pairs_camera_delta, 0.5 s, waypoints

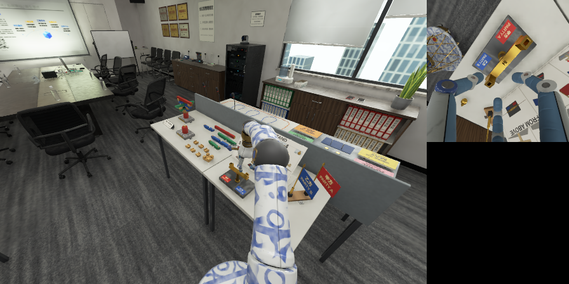R 174 134 902, 0 82 58, 63 -45 63, 57, tips 0 -37 147, 32 18 146, -32 18 147. Base. Camera 799, 0 -82 -58

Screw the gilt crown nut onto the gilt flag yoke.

position x=+64 y=+34 z=-71 rotation rx=-0.6 ry=-28.8 rz=-20.3 grip=-1 thumb thumb_x=+0 thumb_y=-1 thumb_z=+0 index index_x=-1 index_y=+0 index_z=+0 middle middle_x=-1 middle_y=+0 middle_z=+0 | base forward=+0 left=+0 turn_left=+0.0
